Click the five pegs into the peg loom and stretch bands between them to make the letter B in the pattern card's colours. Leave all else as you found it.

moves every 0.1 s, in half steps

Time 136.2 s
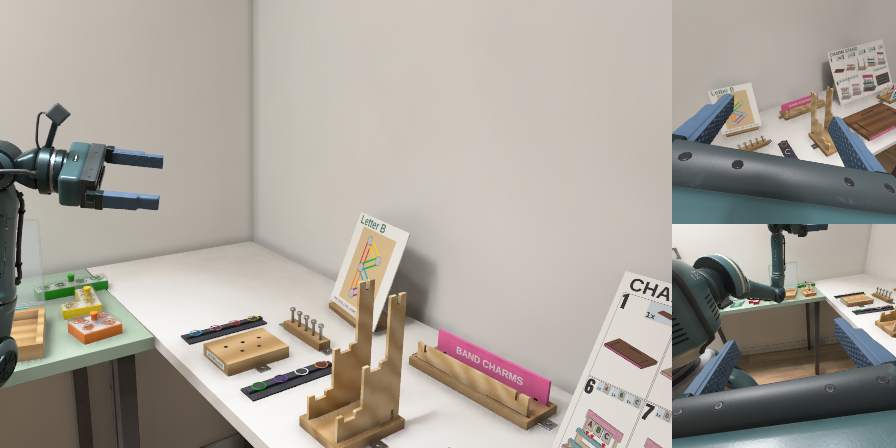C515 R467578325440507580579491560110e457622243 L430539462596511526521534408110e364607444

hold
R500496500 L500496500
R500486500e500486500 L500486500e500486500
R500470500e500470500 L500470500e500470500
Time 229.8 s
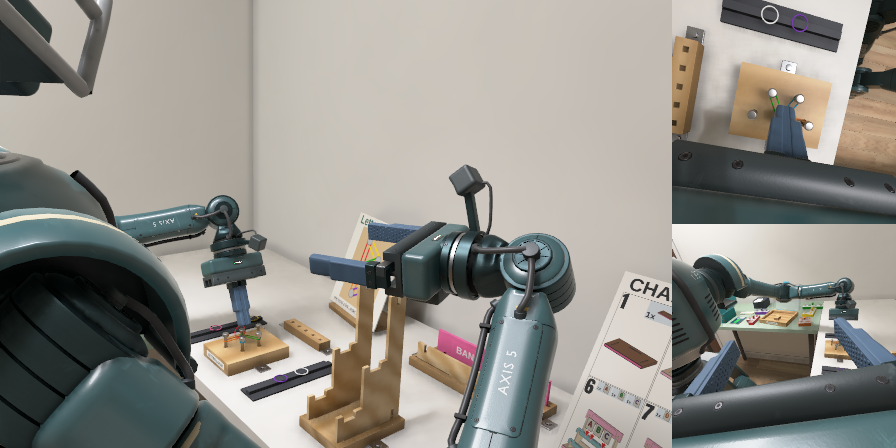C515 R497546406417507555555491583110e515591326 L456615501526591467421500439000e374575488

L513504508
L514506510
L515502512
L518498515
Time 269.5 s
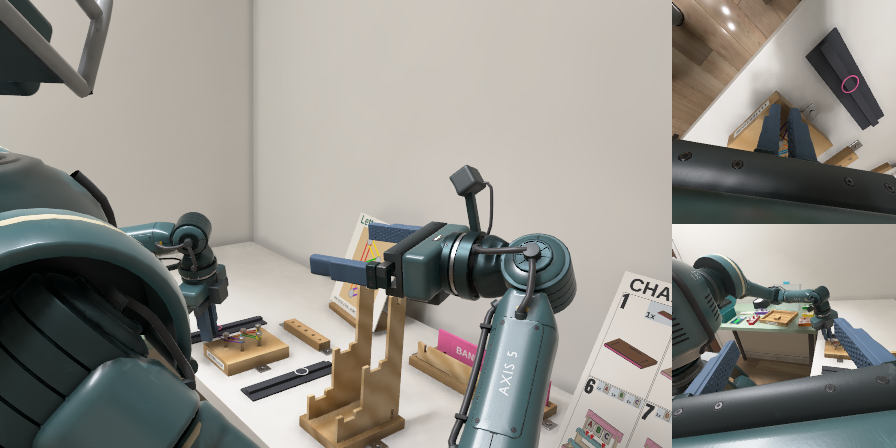C515 R498547406417507555555491583110e515591326 L438621501508598519530479593015e360579483

L473500513
L487498504
L496500501
hold
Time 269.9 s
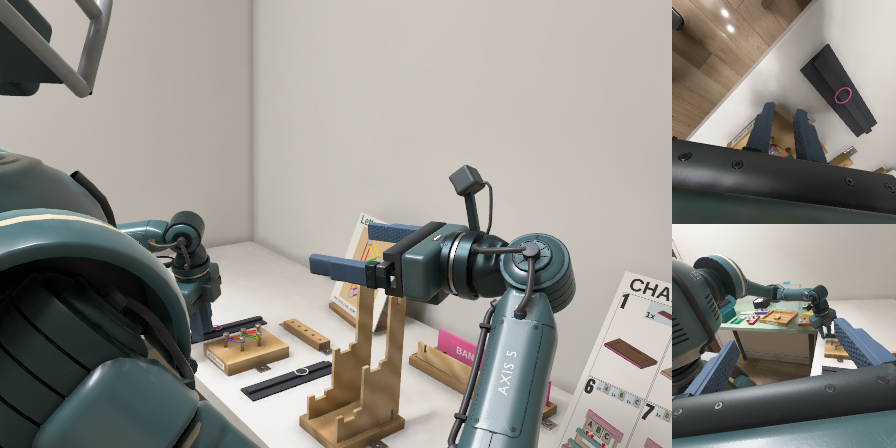C515 R497547406417507555555491583110e515591326 L435621502508598520530479593024e357577483

hold
hold
hold
L497486499
L497470499500502500500
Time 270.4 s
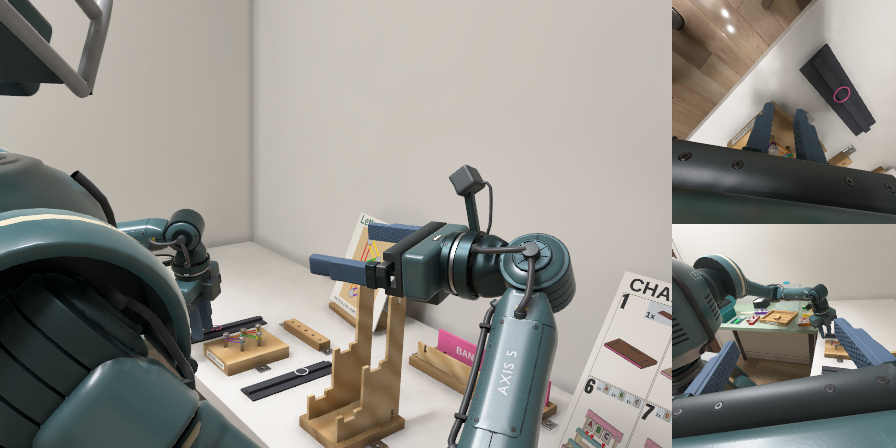C515 R497547406417507555555491583110e515591326 L435619502508598520530479593024e357576483

L498456494499516504500
L499452492499534511516
L499460492503548514500
L499472492504556518500
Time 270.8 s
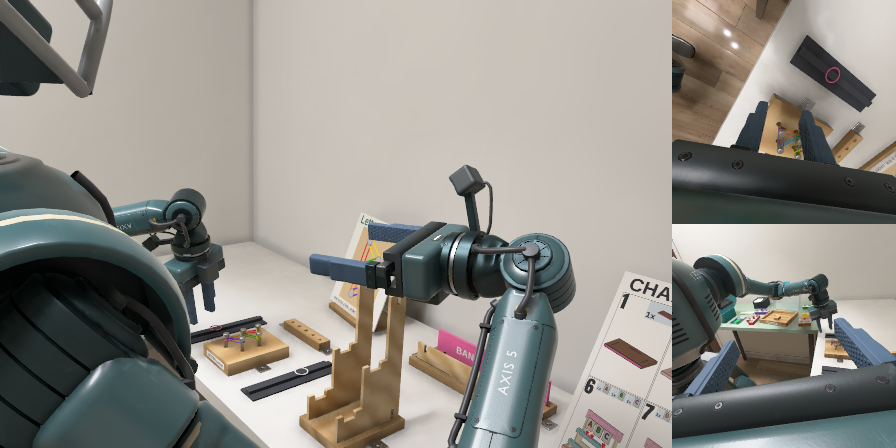C515 R497547406417507555555491583110e515591326 L435610501505598519556482581040e358573485

L497480492506560517500
L499482492508560516500
L499486492510560516500
L500486494511562515500
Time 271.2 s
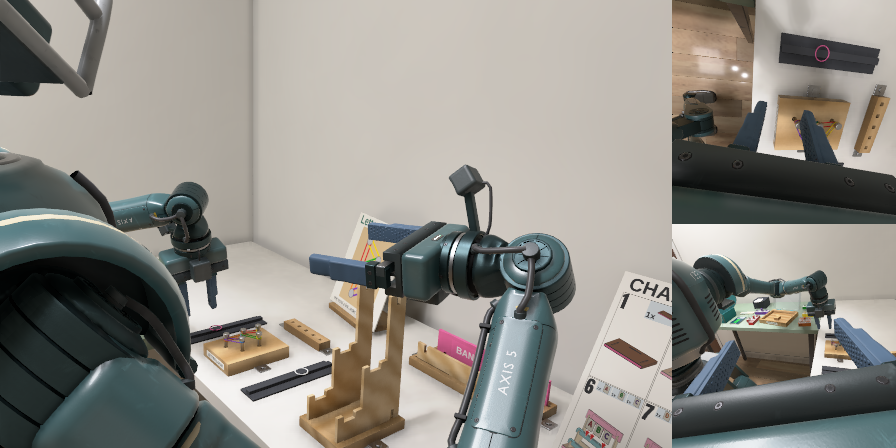C515 R497547406417507555555491583110e515591326 L435607499502597523584486552040e360570487

L501486496513562513500
L503488495514560510500
L503488495516560509500
L504486492517560507500
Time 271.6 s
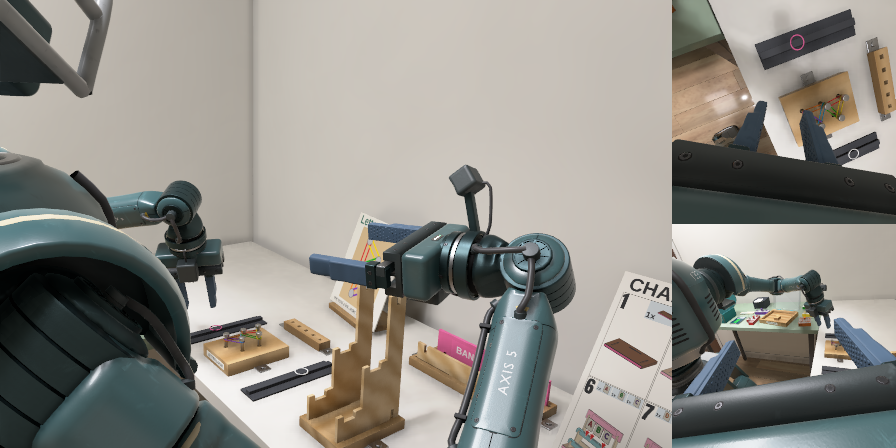C515 R497547406417507555555491583110e515591326 L435604498507594533600492502040e358567487

L504484492518560504500
L506486492518560502500
L506486492517562501500
L506486492518560498500
